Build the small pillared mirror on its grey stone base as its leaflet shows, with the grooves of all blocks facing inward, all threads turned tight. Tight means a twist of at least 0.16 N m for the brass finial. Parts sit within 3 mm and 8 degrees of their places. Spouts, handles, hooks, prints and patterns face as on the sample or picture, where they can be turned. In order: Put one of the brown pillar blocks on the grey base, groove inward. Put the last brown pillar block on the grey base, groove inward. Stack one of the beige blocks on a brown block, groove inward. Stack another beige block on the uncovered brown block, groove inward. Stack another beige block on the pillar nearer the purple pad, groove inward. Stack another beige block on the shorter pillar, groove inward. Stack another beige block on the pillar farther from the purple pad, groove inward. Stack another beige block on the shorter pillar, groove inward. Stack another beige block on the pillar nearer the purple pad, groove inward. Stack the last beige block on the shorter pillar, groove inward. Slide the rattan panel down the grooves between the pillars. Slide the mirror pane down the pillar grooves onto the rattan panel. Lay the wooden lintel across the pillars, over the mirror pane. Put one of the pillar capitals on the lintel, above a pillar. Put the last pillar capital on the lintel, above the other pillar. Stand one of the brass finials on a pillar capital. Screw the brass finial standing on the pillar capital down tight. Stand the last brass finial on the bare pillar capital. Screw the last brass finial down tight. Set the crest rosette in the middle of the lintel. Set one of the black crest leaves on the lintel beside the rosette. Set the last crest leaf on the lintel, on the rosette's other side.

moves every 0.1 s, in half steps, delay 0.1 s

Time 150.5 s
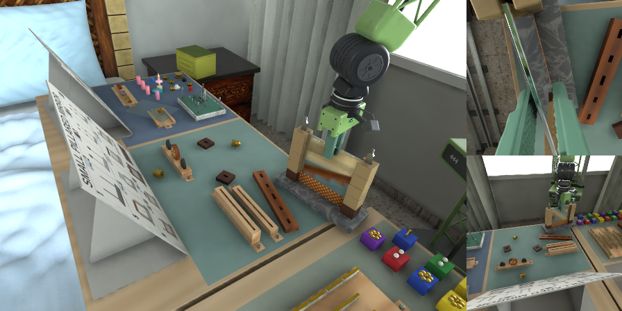C536 R570610400500600499426499432018e636452413

R500472500
R496456500
R486450498500502500500
R458462497500510500500
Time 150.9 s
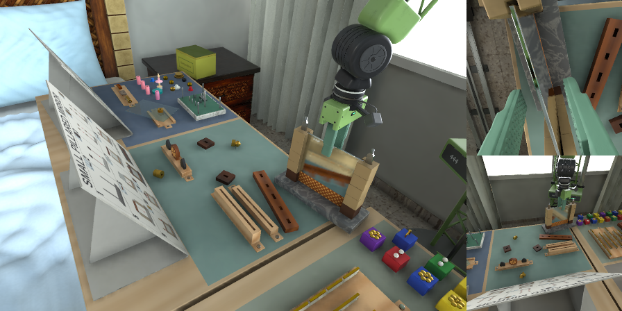C536 R570603400499600499426499432050e641449415

R428482493500516498500
R408510491500520498500
R406528491500522500500
R418556493502524500500
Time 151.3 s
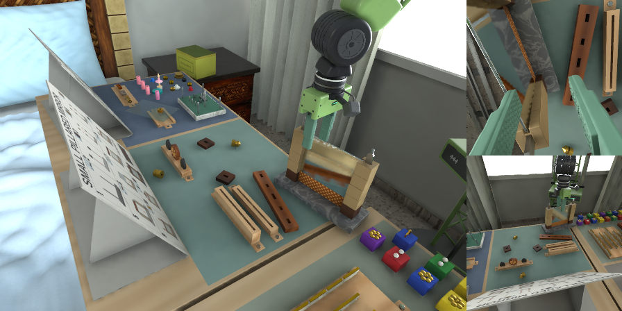C536 R556600399500600499420500441050e634453414

R434582495502524502500
R454596497500524502500
R472600498500524502500
R484600498500522500500
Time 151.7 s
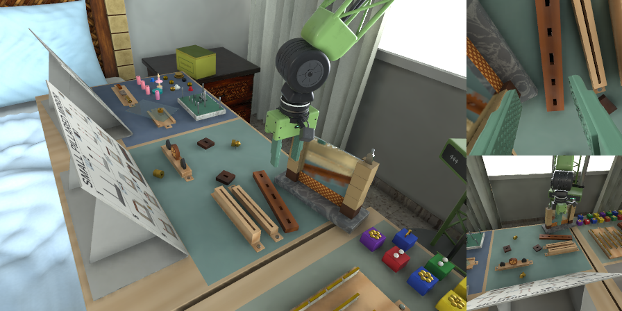C536 R541616397500600500410500456050e616466411

R492590498500518500500
R496566500500510502500
R500538500500504502500
R502516500
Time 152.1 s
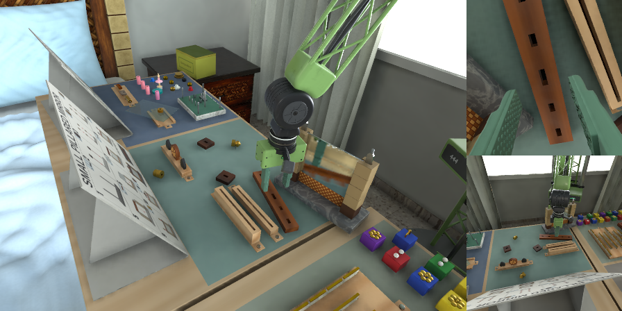C536 R539636397500600500405500468050e603478409

hold
hold
hold
R500510498
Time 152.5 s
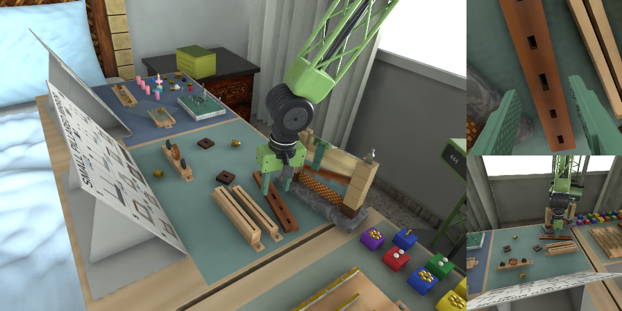C536 R539637397500600500405500469050e602478409

R500522498
R500530500
R500532502
R500528500
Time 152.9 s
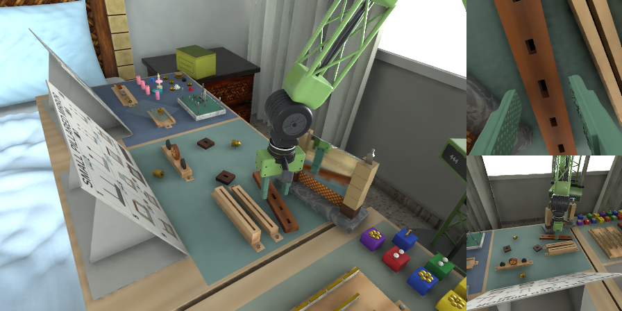C536 R539642397500600500405500469050e599481408

R500520500
R500508500
hold
hold
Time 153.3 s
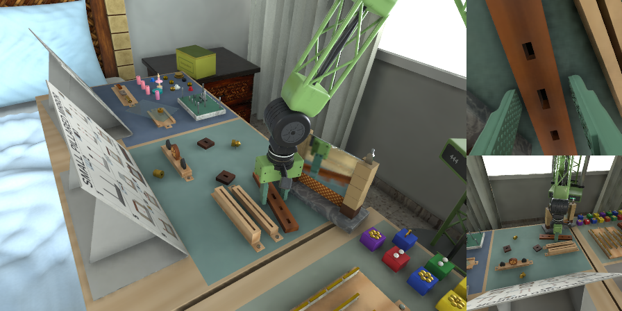C536 R539646397500600500405500469050e597483408

hold
R500500500500500500460
R500500500500500500460
R500500500500500500460
R500500500500500500463
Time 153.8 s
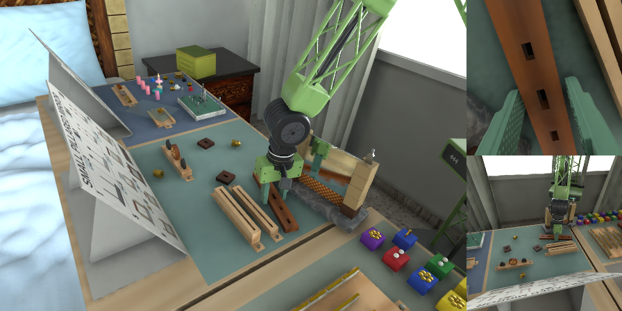C536 R539646397500600500405500469036e597483408

hold
hold
hold
hold
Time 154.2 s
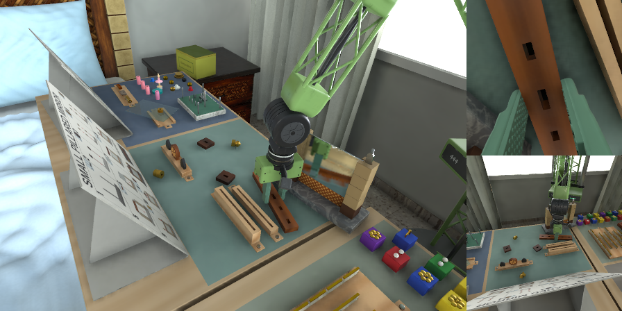C536 R539646397500600500405500469035e597483408

R500488500
R502470500
R506444500500494500500
R510422498500486500500
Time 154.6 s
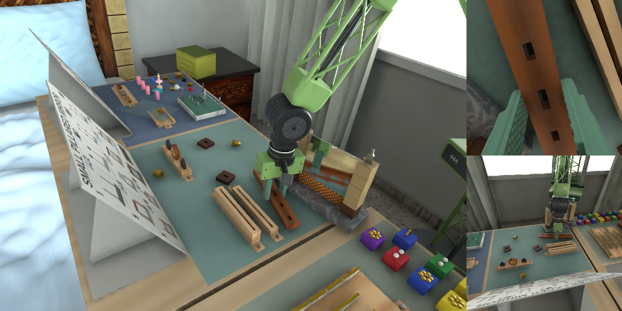C536 R539640397500600500406500467035e601479408

R522410494500476500500
R532408492500468500500
R538410491500466498500
R540410491500466498500
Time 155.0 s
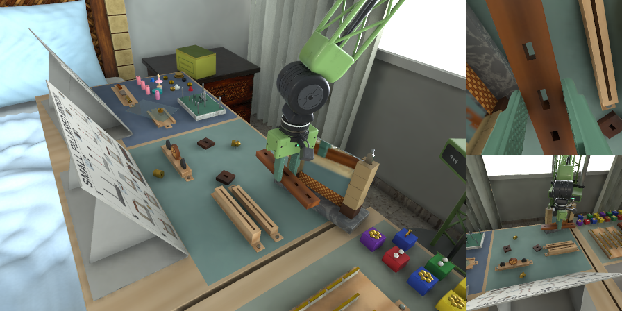C536 R546619396500600500415500447035e616465410

R542410489500470500500
R546408491500476500500
R552410495500486500500
R558416503
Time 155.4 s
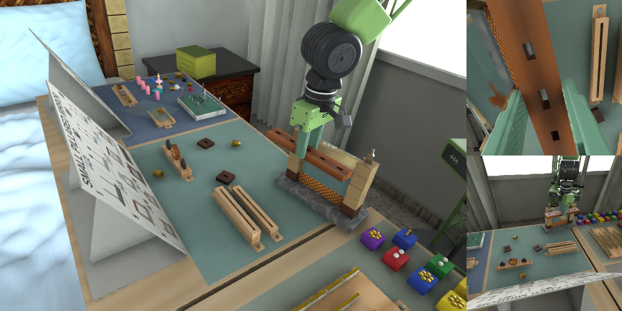C536 R556599394499600500426500433035e635453411

R564430517500500498500
R562450527
R546474527
R530492520
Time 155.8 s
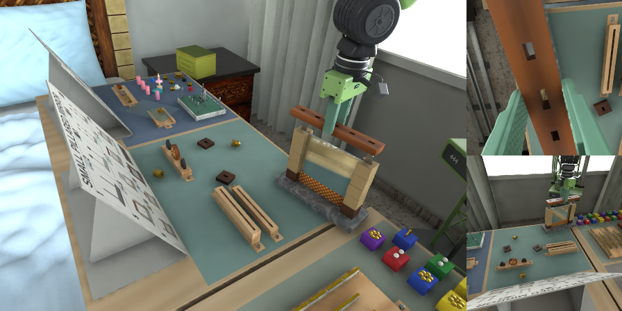C536 R569588399500600500426500433035e650444416

R514500510
hold
hold
hold
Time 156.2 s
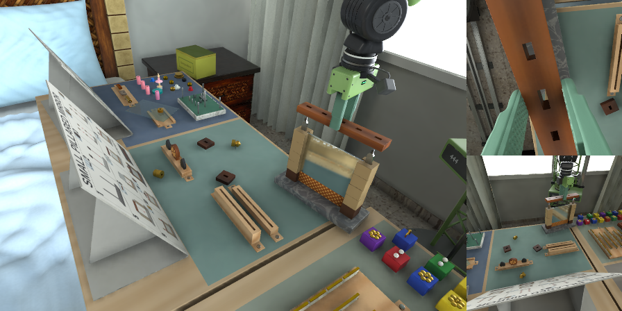C536 R571588400500600500426500433035e652444416

hold
R498504500
R498510500
R500512502
R500510502
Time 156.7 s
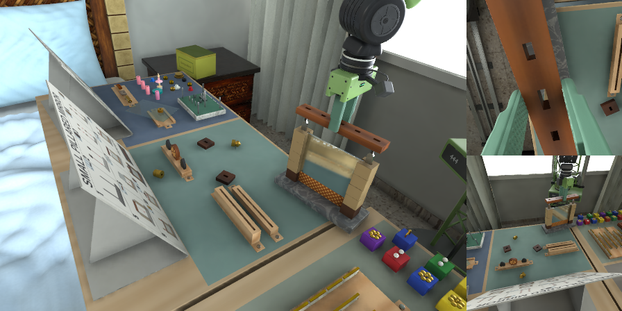C536 R570590400500600500426500433035e650444416

R500510500
R500510498
R500508500
hold
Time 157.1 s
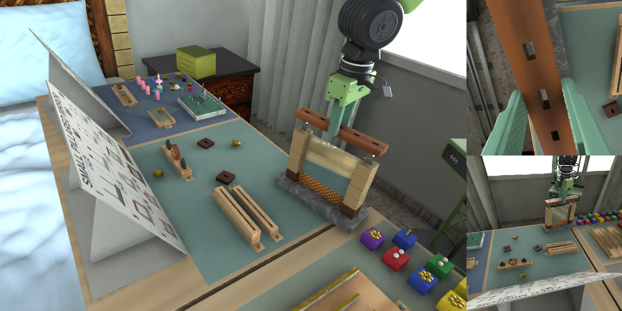C536 R571592400500600500426500433035e649445416

hold
hold
R500510500
R500522500
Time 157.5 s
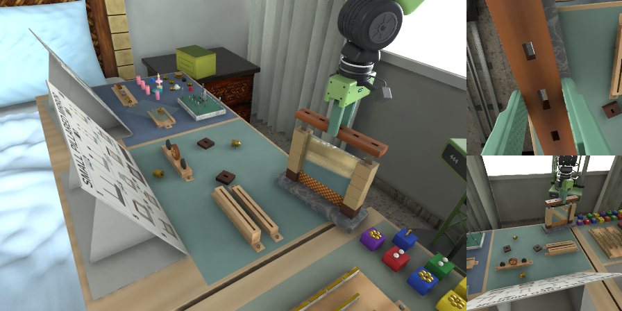C536 R570593400500600500426500433035e648445416

R500528500
R500530500
R500528500
R500520500
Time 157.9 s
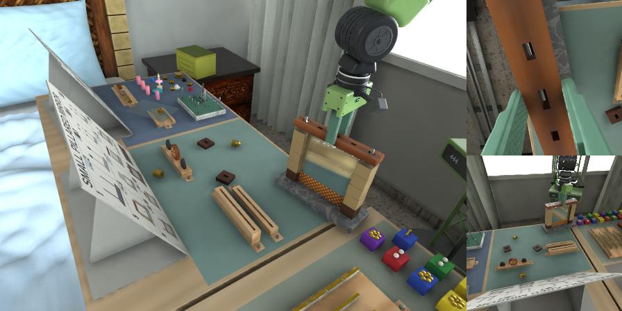C536 R570599400500600500426500433035e643448415

R500508500
hold
hold
R500500500500500500514
hold
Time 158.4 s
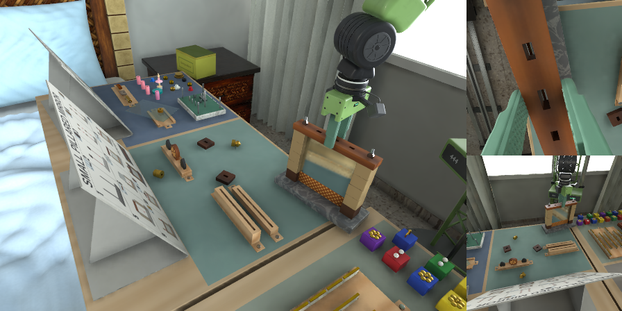C536 R570601400500600500426500433035e643448415

hold
hold
hold
hold
R500488500500500500507
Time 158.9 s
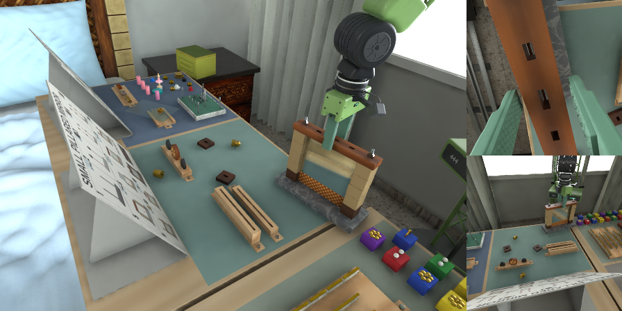C536 R570601400500600500426500433049e643448415

R500472500
R498454500
R486442502
R458444513500496500500
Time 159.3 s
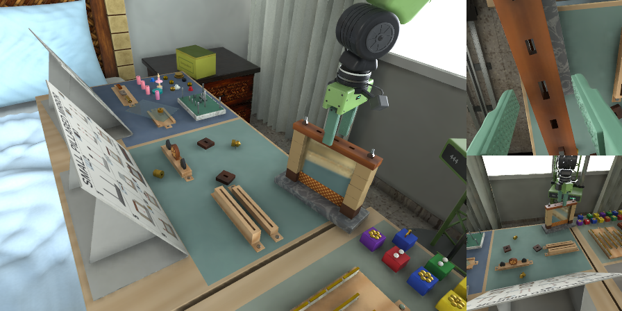C536 R570593400500600500426500433056e648445416

R428454521500494500500
R408468525500492500500
R400482525500490500500
R398508527500490500500
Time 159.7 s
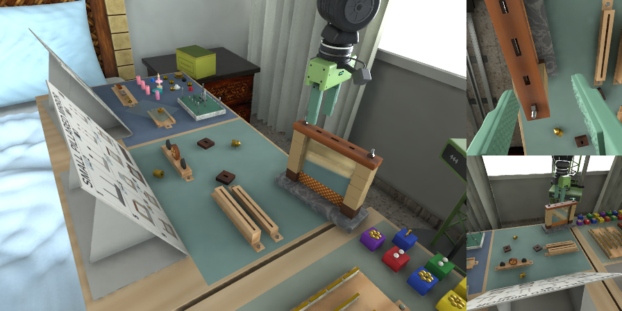C536 R554584405500600500430500429056e641449419

R402534527500490500500
R412554523500490502500
R420568521500490502500
R428576519500490502500
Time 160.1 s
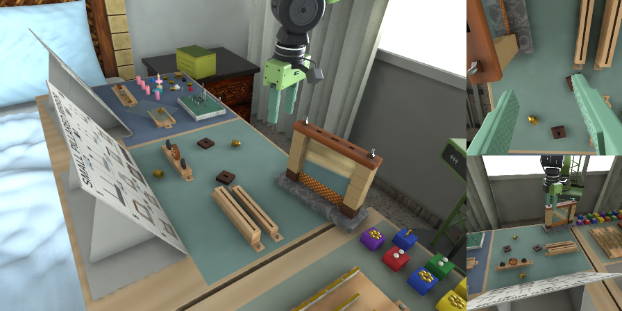C536 R533592410500600500435500424056e622460420

R434584517500490502500
R440588517500490502500
R442590517500490500500
R444592515500490500500
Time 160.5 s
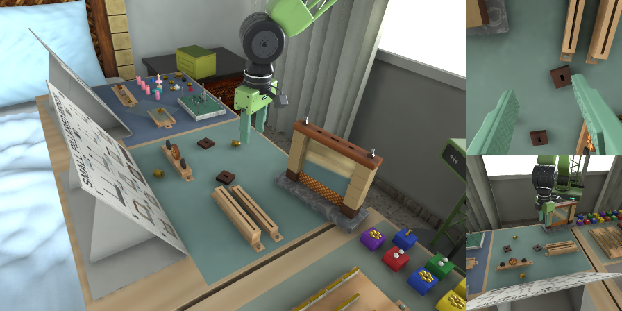C536 R520608414500600500441500420056e609470421

R446592515500490502500
R454588513500492502500
R464580510500494502500
R478560506500496502500
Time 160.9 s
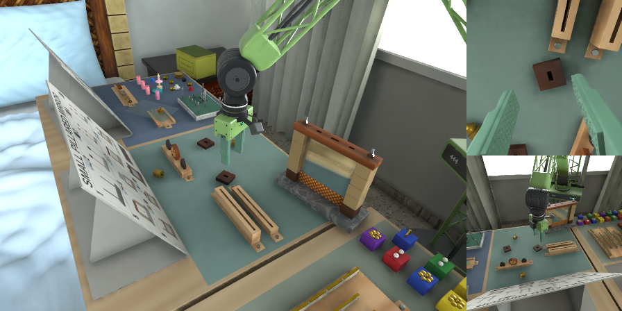C536 R508630417500600500447500415056e590489423

R492536502
R498516500
R500504500
hold
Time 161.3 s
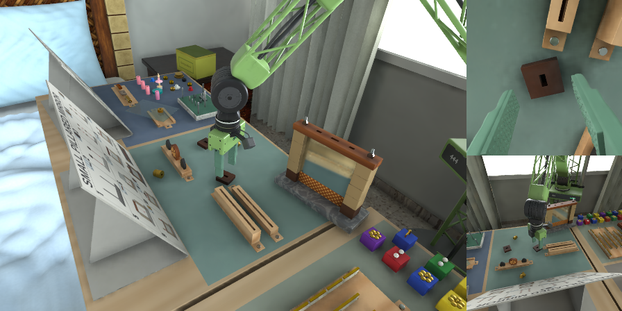C536 R506637418500600500448500415056e588492423

hold
R500510500
R500522500
R500532500500500498500
R502534500
